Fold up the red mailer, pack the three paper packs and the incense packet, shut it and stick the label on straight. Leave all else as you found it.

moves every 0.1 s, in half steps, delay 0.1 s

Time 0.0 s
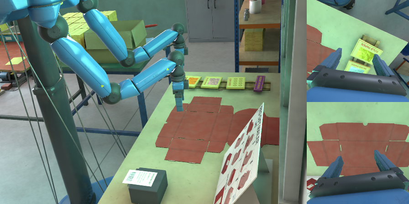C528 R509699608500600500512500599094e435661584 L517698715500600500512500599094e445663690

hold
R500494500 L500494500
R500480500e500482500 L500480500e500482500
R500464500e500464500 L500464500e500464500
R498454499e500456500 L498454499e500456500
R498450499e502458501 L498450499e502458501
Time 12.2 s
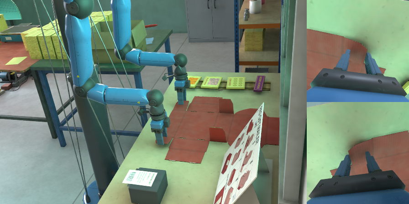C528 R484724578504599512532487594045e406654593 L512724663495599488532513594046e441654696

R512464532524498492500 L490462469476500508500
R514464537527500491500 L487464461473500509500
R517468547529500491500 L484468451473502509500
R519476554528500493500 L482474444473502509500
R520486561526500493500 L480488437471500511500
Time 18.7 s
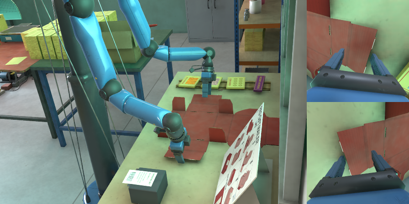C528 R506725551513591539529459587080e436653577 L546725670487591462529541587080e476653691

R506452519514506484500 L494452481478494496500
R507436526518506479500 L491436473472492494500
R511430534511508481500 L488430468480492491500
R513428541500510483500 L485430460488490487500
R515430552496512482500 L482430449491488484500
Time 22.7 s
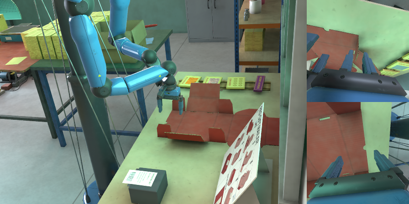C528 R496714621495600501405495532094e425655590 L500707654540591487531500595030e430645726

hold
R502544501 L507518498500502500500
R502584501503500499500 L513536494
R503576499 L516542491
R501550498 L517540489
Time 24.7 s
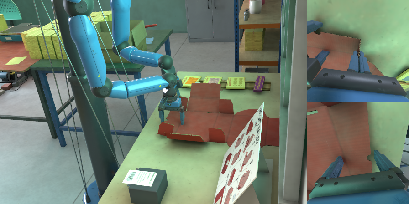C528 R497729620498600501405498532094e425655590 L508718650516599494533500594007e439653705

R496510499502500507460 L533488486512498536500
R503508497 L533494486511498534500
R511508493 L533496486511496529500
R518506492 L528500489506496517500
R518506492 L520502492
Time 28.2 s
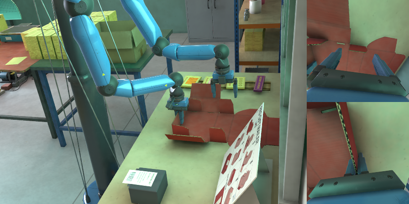C528 R506728617501600500405501532007e431655592 L565706631505600498594495467094e492645671

hold
hold
L504524501501498503500
L505546504502498505500
L505554504502498505500
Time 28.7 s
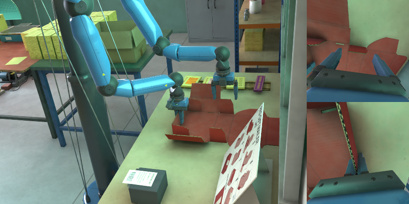C528 R506728617501600500405501532007e431655592 L565710631503600499595497468094e493645670

L505548504502500505500
L491528507
L480506508
L476496508
L478488507
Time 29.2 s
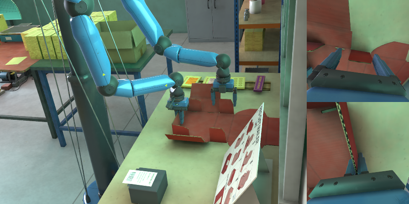C528 R506728617501600500405501532007e431655592 L563718633501600500595500468094e494644670

L476482508501500503500
R498506499 L471476511502500505482
L469474510502500507500
L467478509503500510500
L458486510505500510500
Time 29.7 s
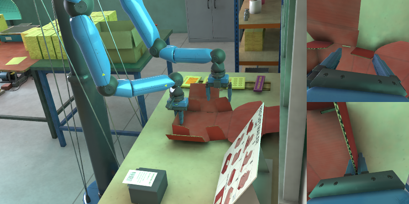C528 R506728617501600500405501532008e431655592 L557711635500600500595500468092e488648673

L446496514503500514500
L448500513502500511500
L451502512503500510500
L454508511503500510500
L458512510502500507500
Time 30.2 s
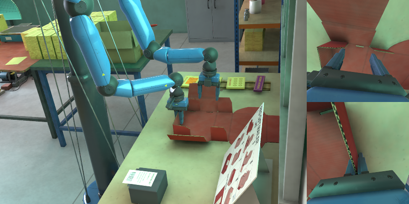C528 R506728617501600500405501532008e431655592 L544710638492600503594509468076e481651676

L462516510
L469516510501500503500
L483510506
hold
hold
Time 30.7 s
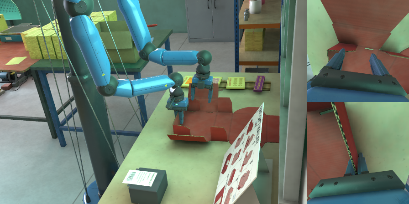C528 R506728617501600500405501532008e431655592 L536713640489599504594512468076e474653679

L503484499
L510464497500494500497
L530458498498464499500
L549464501498434499500
L549476499498422499500
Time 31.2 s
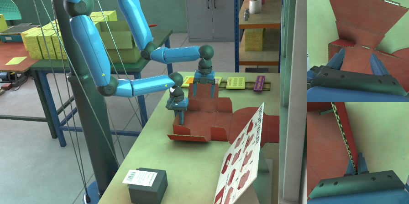C528 R506728617501600500405501532008e431655592 L540706640489599501598511487076e476652679

L546488497498420499500
L544496495497422501497
L546498496497422501500
L546498496498420499497
L547502494498418499500
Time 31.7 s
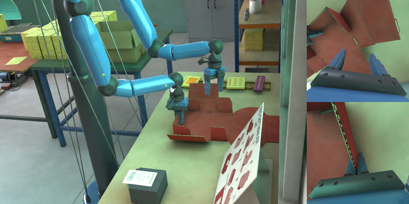C528 R506728617501600500405501532008e431655592 L553703639491599491580512559067e485650677

L558514487498420499497
L564526483498426499500
L549542484498448499497
L527556484499472497500
L511562487499490497497
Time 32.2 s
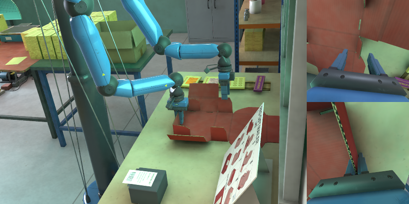C528 R506728617501600500405501532008e431655592 L567711635499599486530513595061e494645675

L503558492
L499536496500500500497
L499512497
L501502498501500498497
L500500500
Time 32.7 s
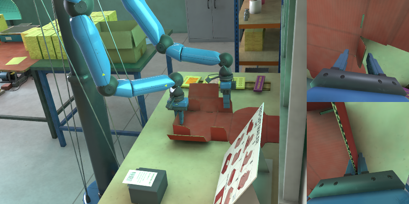C528 R506728617501600500405501532008e431655592 L568720634500599486527513595052e497644673

L500500500500500500497
hold
L502500501500500500497
hold
L500500500500502500497
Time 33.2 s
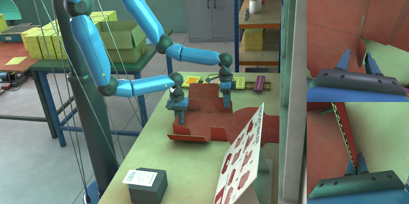C528 R506728617501600500405501532008e431655592 L568720634500599486527513595046e496644673

hold
L500502500500500500497
hold
L500500500499500502497
hold
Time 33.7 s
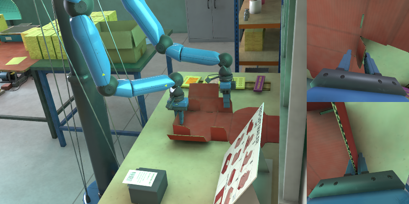C528 R506728617501600500405501532008e431655592 L567720634500599486527513595037e496644673

L502500501500500500497
hold
L500500500500500500497
hold
L501500498500500500497
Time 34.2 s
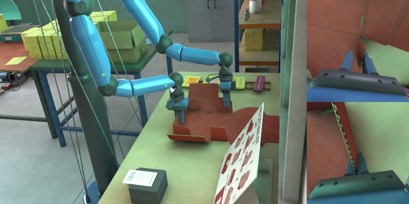C528 R506728617501600500405501532008e431655592 L567720634500599486527513595031e496644673

hold
L502500501500500500497
hold
L500500500500500500497
hold
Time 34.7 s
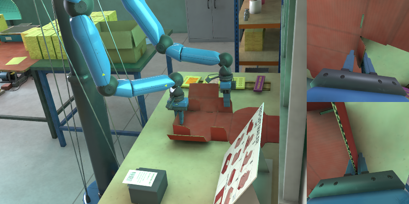C528 R506728617501600500405501532008e431655592 L568720634500599486527513595022e496644673

L500502500500500500497
hold
L502500501500500500497
hold
L500500500500500500497
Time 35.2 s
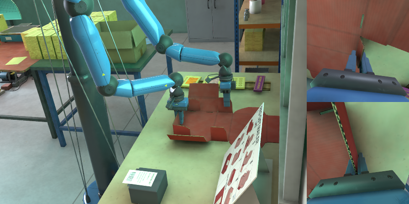C528 R506728617501600500405501532008e431655592 L568720634500599486527513595016e496644673

hold
L501500498500500500497
L503500499
L502500501500500500497
hold
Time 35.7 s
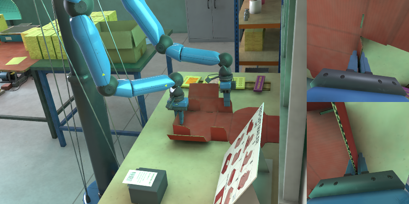C528 R506728617501600500405501532008e431655592 L568720634500599486528513595007e496644673

hold
L500500500502500501500
L499500497511500498500
L498500495519498494500
L496500494524498494500
L494498493524500494500
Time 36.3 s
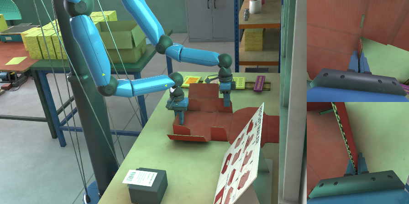C528 R506728617501600500405501532008e431655592 L567720633503600493527506596007e496644671

L489496496518498485500
L483490500511496474500
L476486506498498471500
L473486509487500472500
L468488512482502472500
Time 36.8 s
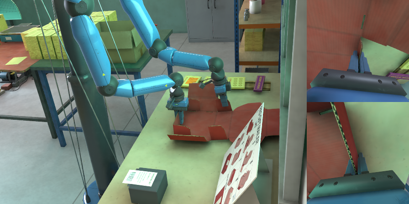C528 R506728617500600500405500531008e431655592 L564718632521598505525490596007e485648672

L465492513482504474500
L464496512484504479500
L462498512490504488500
L457502512494504493500
L458508510496504499500
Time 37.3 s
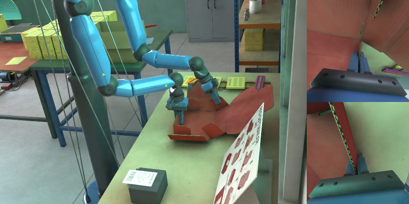C528 R506728617500600501405500531008e431655592 L556715636543590491525498597008e465655685

L461514509
L462518510
L467518509
L472518507
L477516504
